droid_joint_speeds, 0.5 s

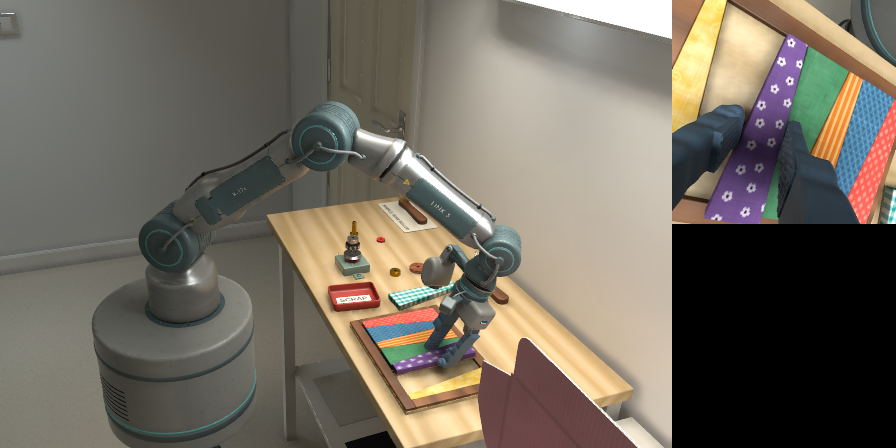R joints 60 46 79 -2 79 -43, 300 -484 44, -23 33 -91, 30 92 26, 35. Torso joints 137. Base. Camera -595 -1108 844, 63 64 -45, 72 -70 1

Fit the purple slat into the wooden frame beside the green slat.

[0.02, 0.05, -0.06, 0.05, 0.10, -0.05, 0.68, 0.000, 0.000, 0.000, 0.000]
